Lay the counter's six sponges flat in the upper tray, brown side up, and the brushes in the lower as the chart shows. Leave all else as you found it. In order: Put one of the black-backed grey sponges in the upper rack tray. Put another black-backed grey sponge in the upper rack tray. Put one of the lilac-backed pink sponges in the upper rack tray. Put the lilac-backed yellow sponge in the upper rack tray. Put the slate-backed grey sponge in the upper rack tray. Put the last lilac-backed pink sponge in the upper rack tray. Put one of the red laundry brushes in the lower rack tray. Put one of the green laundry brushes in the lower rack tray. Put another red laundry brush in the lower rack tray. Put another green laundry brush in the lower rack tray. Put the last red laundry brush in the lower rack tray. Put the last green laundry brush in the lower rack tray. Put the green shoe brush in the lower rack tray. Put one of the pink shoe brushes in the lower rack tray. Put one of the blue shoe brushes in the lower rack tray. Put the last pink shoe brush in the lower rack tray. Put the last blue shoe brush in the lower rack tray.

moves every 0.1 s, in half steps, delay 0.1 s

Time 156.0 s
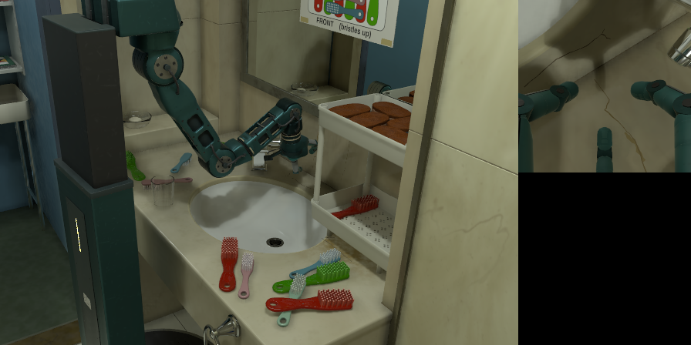C526 R543688672524565572504425566065t500459653i535520652m465520653e478666611

R490466525496468485500
R486466526496466485500
R484464525498466486500
R480464526498464486500
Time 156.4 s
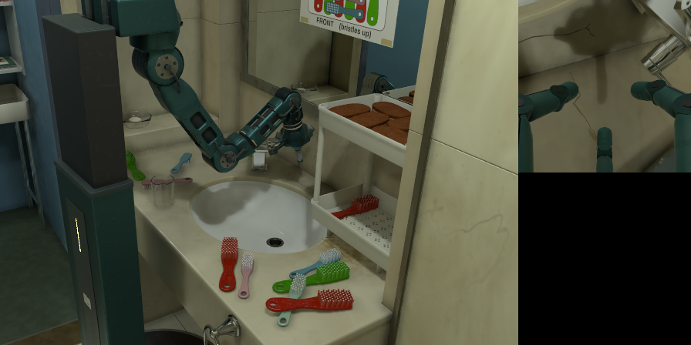C526 R540681678513565575478429567065t500459653i535520652m465520653e481664614

R478464527498464486500
R478464525500464485500
R475466523501464487500
R471470522501466489500
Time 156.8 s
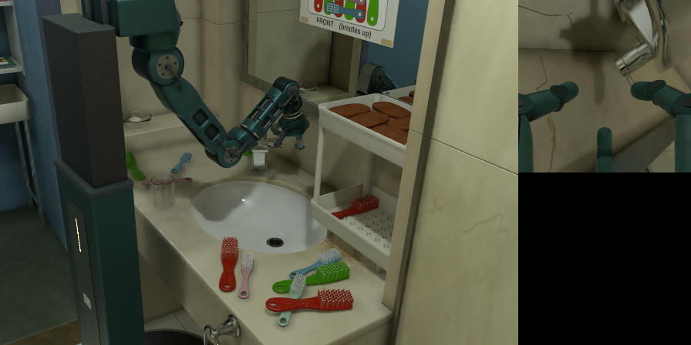C526 R535673683500565576453433558065t500459653i535520652m465520653e483662617

R464476522501466489500
R461478523501464489500
R450478524502460491500
R443480526502456491500
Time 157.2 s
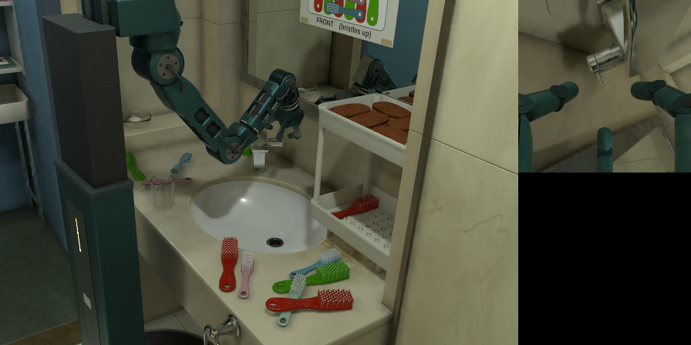C526 R526668688485565574435437542065t500459653i535520652m465520653e483660620

R442482524504458491500
R444484521504464491500
R443490519502468493500
R446496516503472495500
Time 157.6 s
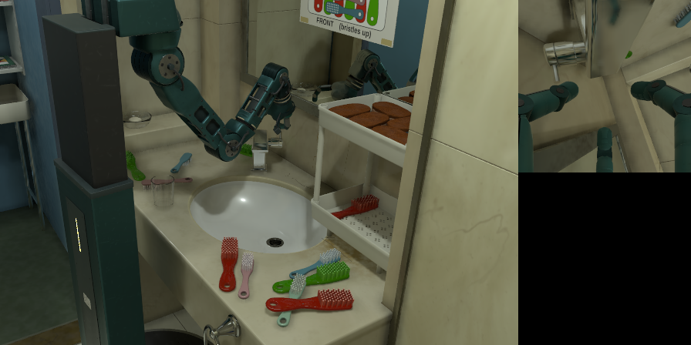C526 R513664693468566568421442519065t500459653i535520652m465520653e482660623

R467498509501484498500
hold
R500500500
hold
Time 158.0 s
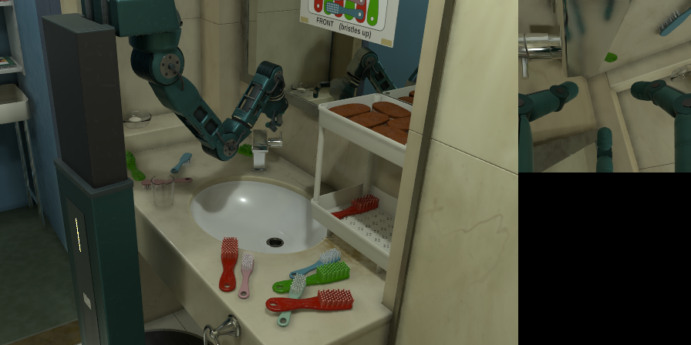C526 R507664695462566565419443511065t500459653i535520652m465520653e480660625

R496500501502498501500
R479500506502492499500
R459502509501486498500
R443506513501484498500
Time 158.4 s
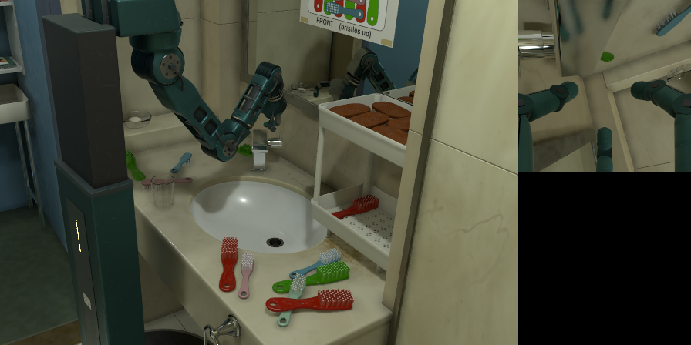C526 R504664695460565564418443507065t500459653i535520652m465520653e479660625

R435510513502486499500
R430518509
R429524505499500502500
R434530501495504505500
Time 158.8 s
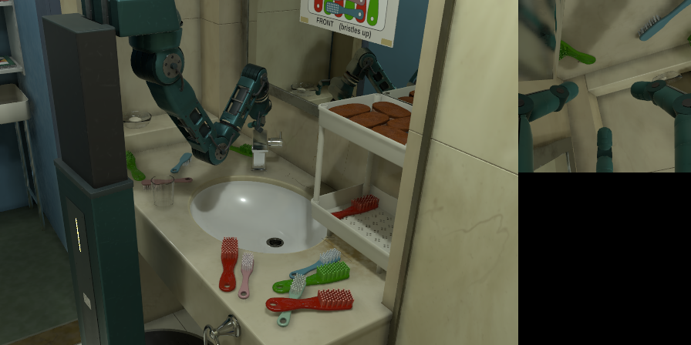C526 R490667698456565561418443500065t500459653i535520652m465520653e472664625

R440534500496508507500
R438540494494514510500
R433544489492516510500
R425542485492512510500
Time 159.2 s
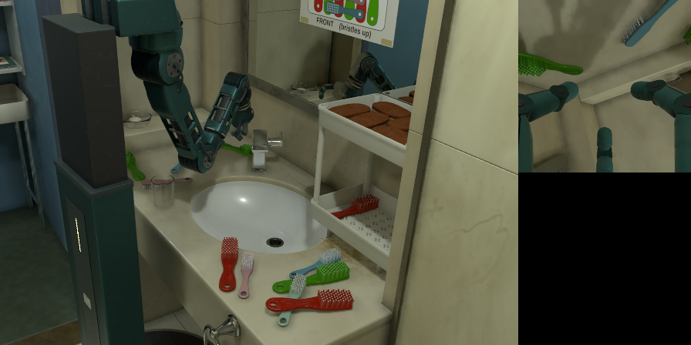C526 R476675697457565562421439509065t500459653i535520652m465520653e463669620

R421540484494504510500
R423532483496492507500
R424522485499480502500
R427516491501470498500
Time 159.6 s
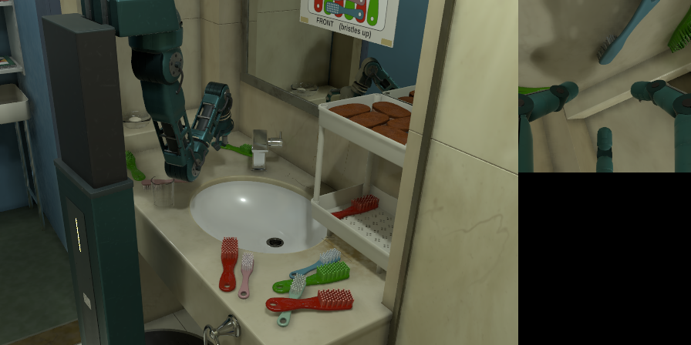C526 R459683693453565560425435512065t500459653i535520652m465520653e453673613

R430512494504464493500
R434508499505460486500
R436506501504458482500
R437506505502458477500
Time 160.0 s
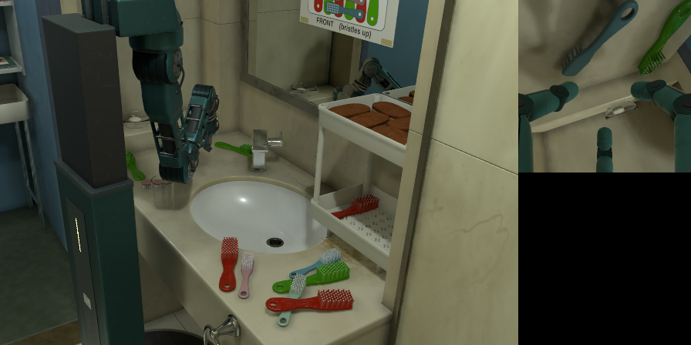C526 R444685692443568547420441489065t500459653i535520652m465520653e449674611

R438506506503458472500
R438504506502460470500
R438502506502460468500
R438500506501462467500
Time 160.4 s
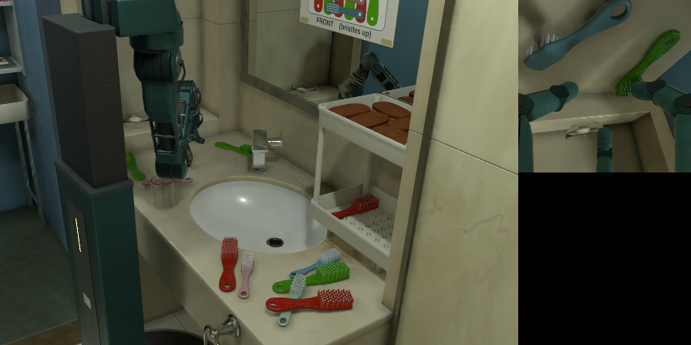C526 R430687693447579530417459462065t500459653i535520652m465520653e445673615

R435500505501462467500
R435500505501462467500
R435500505501462465500
R435498503502464462500
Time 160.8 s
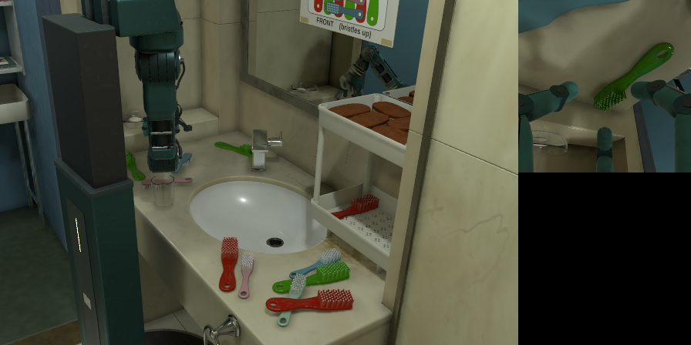C526 R416687694462591517424480438065t500459653i535520652m465520653e437671620

R434496501503464464500
R440496500503466466500
R448496499504470470500
R461498500504478478500
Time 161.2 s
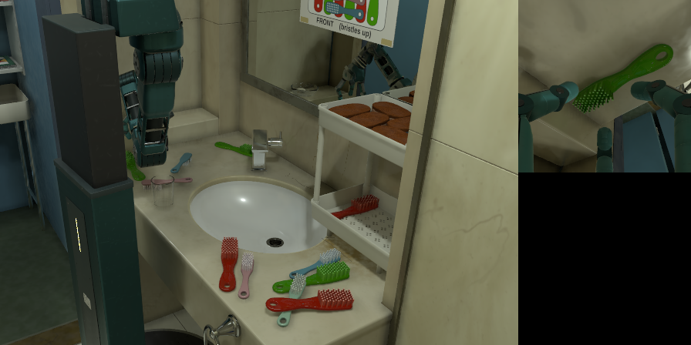C526 R404687694485598512440500420065t500459653i535520652m465520653e427668624

R473498499502486485500
R487500499
R496500499499498498500
hold
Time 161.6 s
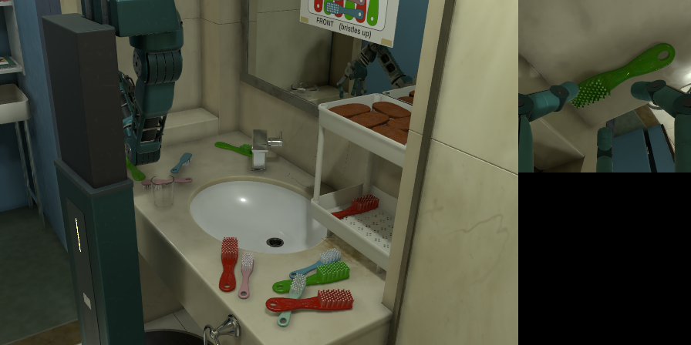C526 R399687694494599512448507415065t500459653i535520652m465520653e422666624

hold
R490520501
R477542500
R477558500500498500500
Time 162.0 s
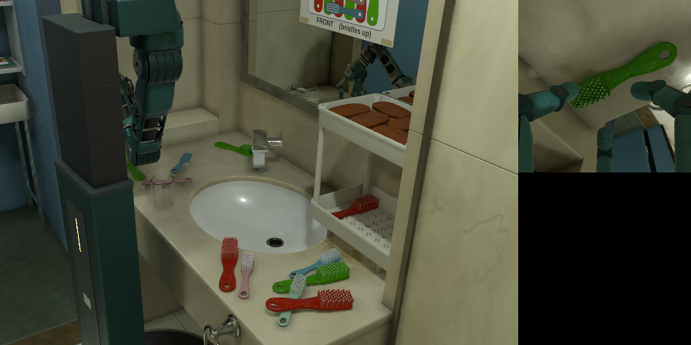C526 R397690694494599512448507415065t500459653i535520652m465520653e422666624

R482562503
R489560505
R495552505
R497544505
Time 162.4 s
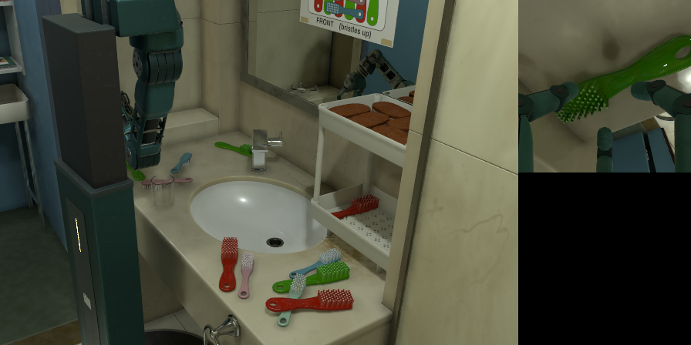C526 R394702695494599512449507414065t500459653i535520652m465520653e422668621

R499536504
R499520502
hold
hold
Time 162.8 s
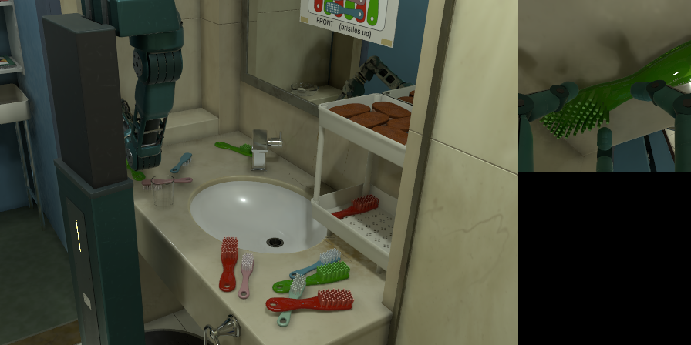C526 R394708696494599512449507414065t500459653i535520652m465520653e423668620

Rt500506500i496498501m505497500
Rt500512500i491495501m510494500
Rt500512500i490494501m511494500
Rt500506500i491495500m505497500
Rt500500499m505497500
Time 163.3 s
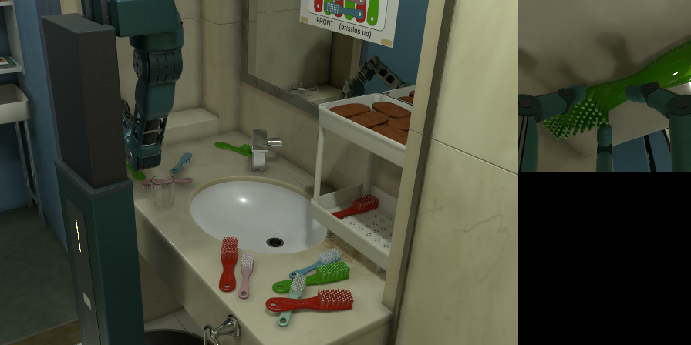C526 R393708696494599512449507414047t500469653i528516653m473516653e423668620

Rt500505498i498499499m505497498
Rt500510497i492495496m511494496
Rt500515495i487492493m516491492
R500486500t500515495i487493494m517490493
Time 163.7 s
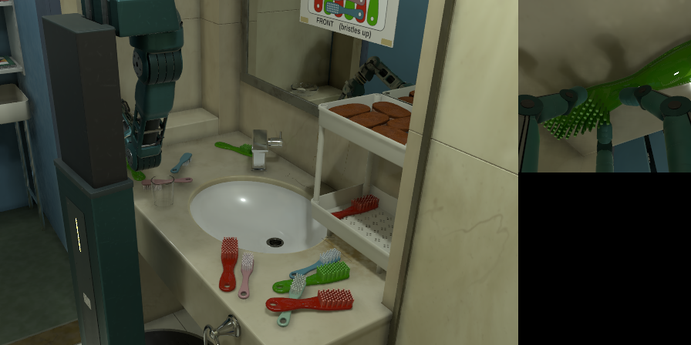C526 R393709696493599512449507414040t500470652i522513651m475515653e423669620

R500462500
R512438499501502502500i497498499m517490493
R535422493499506502500
R571424485497512503500
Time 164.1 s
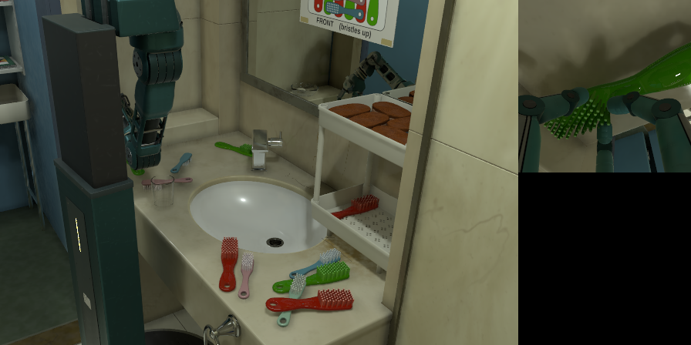C526 R394701695493599512448507415030t500471652i510506646m475514652e423668621

R605440476495518505500
R627456470493520506500
R634466466495522505500
R633470464497522503500
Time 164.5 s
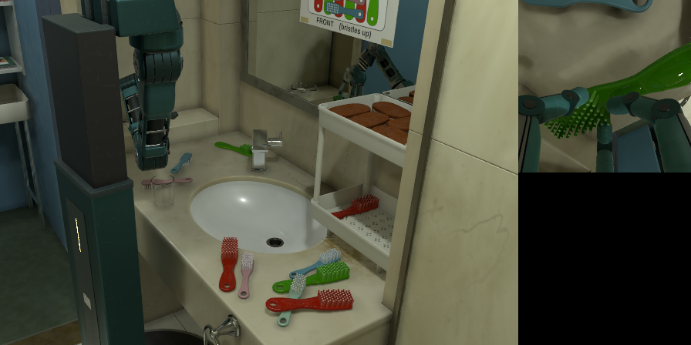C526 R415688691490599511438502421029t500471652i510506646m475514652e430669621

R633470462501524502500
R632470460502524501500
R632470458504524499500
R631468456505526497500
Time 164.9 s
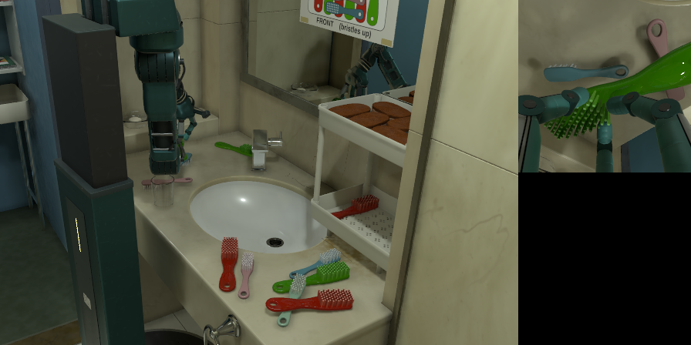C526 R443681683489599513426500433029t500471652i510506646m475514652e440672618

R629468455507526496500
R628468453509526494500
R627468449508526492500
R623468448508528492500
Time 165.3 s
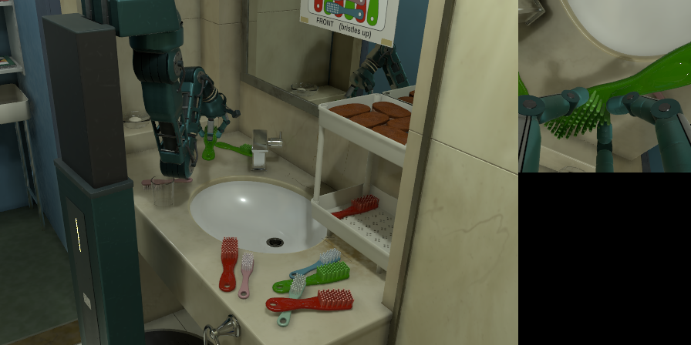C526 R471674673494598521415506448029t500471652i510506646m475514652e450672615

R616470446506528492500
R603476445504526493500
R587486447503524495500
R574494443499522498500
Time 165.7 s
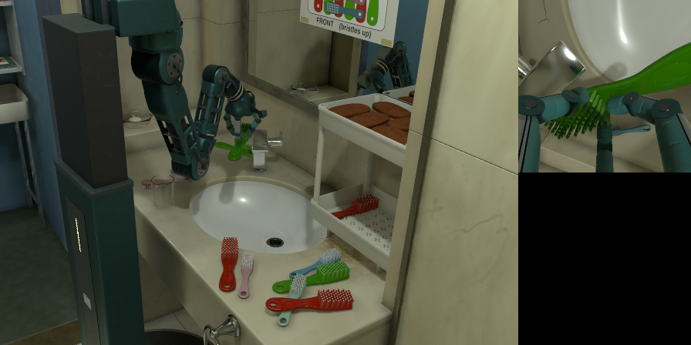C526 R496668661503597526406512467029t500471652i510506646m475514652e459672614

R564502437498522501500
R558508431496524501500
R551512426496524501500
R544516416492524502500
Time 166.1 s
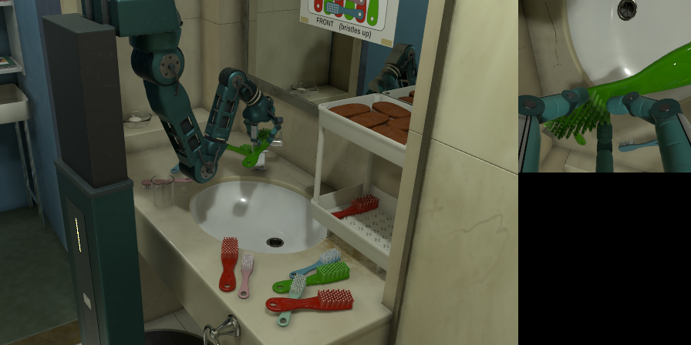C526 R510668648507597524402511483029t500471652i510506646m475514652e465671609

R539522398486528504500
R533526383484530502500
R526528375482532503500
R522524368480534501500
